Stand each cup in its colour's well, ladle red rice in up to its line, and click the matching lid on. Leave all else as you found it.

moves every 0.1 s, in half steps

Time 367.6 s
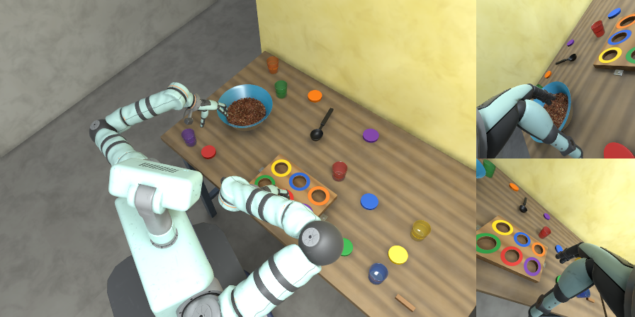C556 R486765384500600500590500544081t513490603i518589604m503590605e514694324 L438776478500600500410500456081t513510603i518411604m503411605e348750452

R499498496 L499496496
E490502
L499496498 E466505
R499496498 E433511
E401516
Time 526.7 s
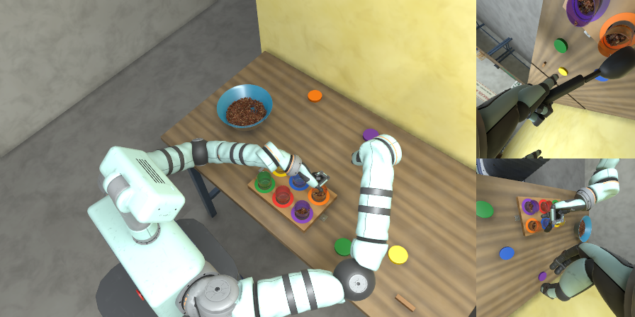C556 R560738396560577524426541552026t513520604i517559605m504559605e531723313 L534761408591519538473458587000t555419566i519466551m504464546e426767438

L438478612487476497500
L433486621488474495500e427518541
L429492626488472495500e421520536
L427494629488472495500e419512534
L425494630487472494500
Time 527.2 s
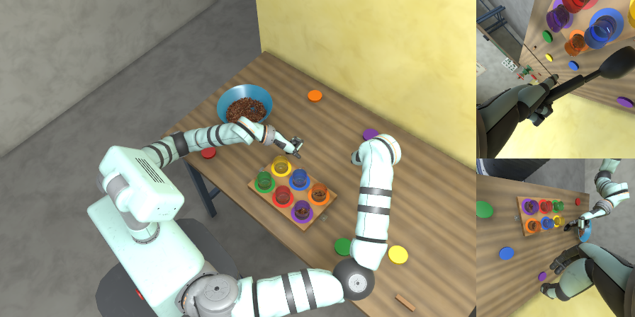C556 R560737396560577524426541552026t513520604i517559605m504559605e531723313 L515758441580522556451470582000t555419566i519466551m504464546e406771449

L424494629488470495500
L422494628488470495500e425500521
L422494628488470495500e429498516
L421496629489470494500e433494515
L419498628489472494500e436490512
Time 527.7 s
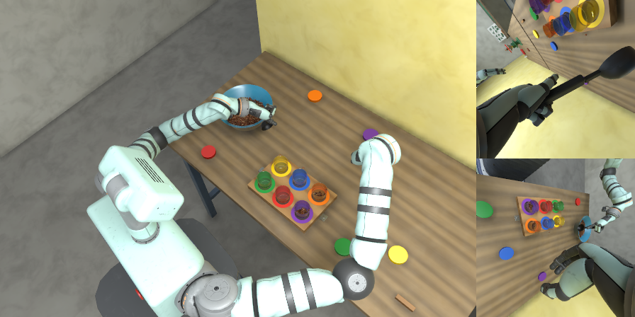C556 R560737396560577524426542552026t513520604i517559605m504559605e531723313 L494758478564526572430482569000t555419566i519466551m504464546e385770456

L419498625488472495500e443486509
L416498626490470497500e451482509
L416498626490470497500e458482509
L416496623488472495500e467480509
L417498618488472495500
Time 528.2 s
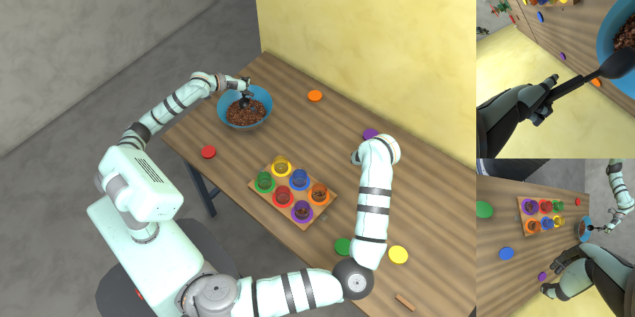C556 R560738396560577524426542552026t513520604i517559605m504559605e531723313 L471758513545533583414492550000t555419566i519466551m504464546e370764459

L425498609490474497500
L442500582494480498500
L461498553496486499500
L480498525
L495498503500496500500
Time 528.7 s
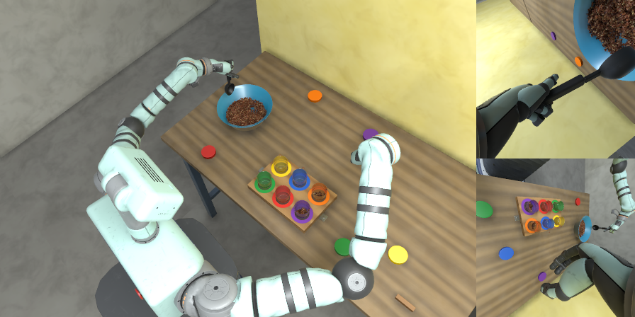C556 R560737396560576524426542552026t513520604i517559605m504559605e531723313 L456759533532537587407497536000t555419566i519466551m504464546e367760460

hold
L501496496
hold
hold
hold
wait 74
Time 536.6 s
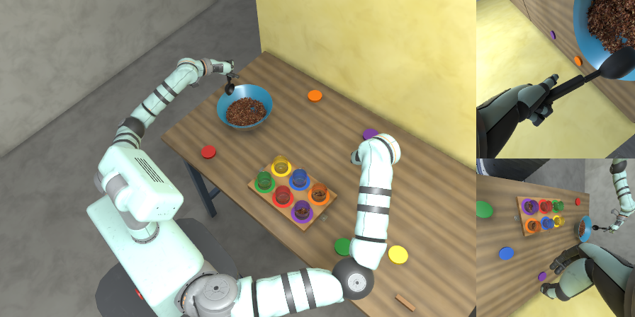C556 R560737396560576524426542552026t513520604i517559605m504559605e531723313 L457759533531537587406497535000t555419566i519466551m504464546e367760460

L514496483
L533496467
L555500450e539524494
L571506437e553534489
L564524442
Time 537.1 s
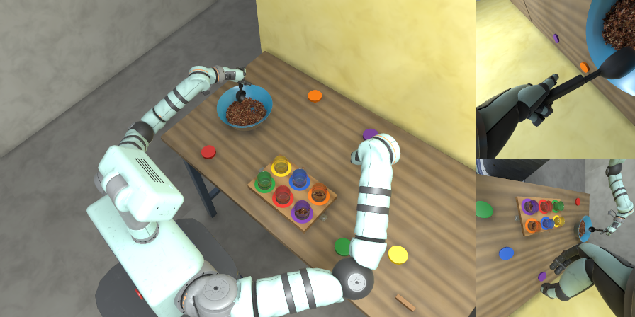C556 R560738396560577524426542552026t513520604i517559605m504559605e531723313 L470761522531537587406496535000t555419566i519466551m504464546e374765459

L546542457
L523560475
L506568489
L500562497497502495500
L501550496492502491500
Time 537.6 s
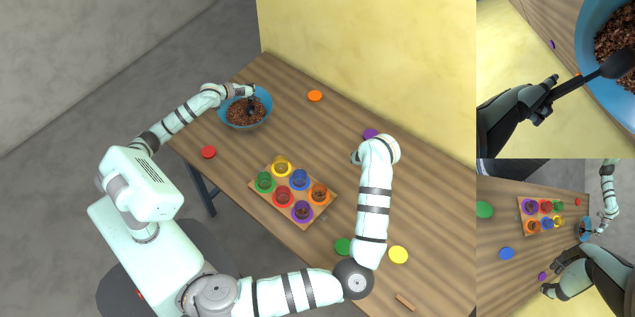C556 R560737396560576524426542552026t513520604i517559605m504559605e531723313 L475777518533538586407500536000t555419566i519466551m504464546e378773453

L502536494489500488500
L504522493487500484500
L498510499482500477500
L491500505478500474500e493502496
L488488508478500474500e492498501
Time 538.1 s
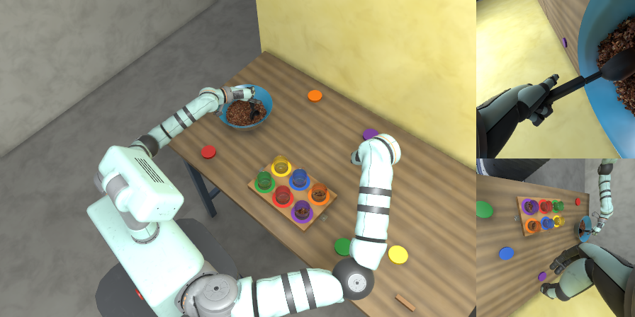C556 R560737396560576524426542552026t513520604i517559605m504559605e531723313 L474782518541545580409522534000t555420567i519466551m504464546e376776451

L491478505481500476500e491492505
L497464497
L502450494
L496442499
L484440510
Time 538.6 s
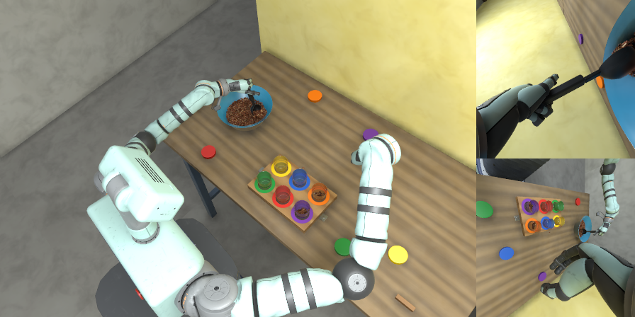C556 R560737396560577524426542552026t513520604i517559605m504559605e531723313 L473771519544546577411531532000t555420567i519466551m504465546e374773454

L471448520491500490500
L464460525481502476500
L473478511475508471500e489496501
L489494488473516473500e503516490
L516504456474528475500
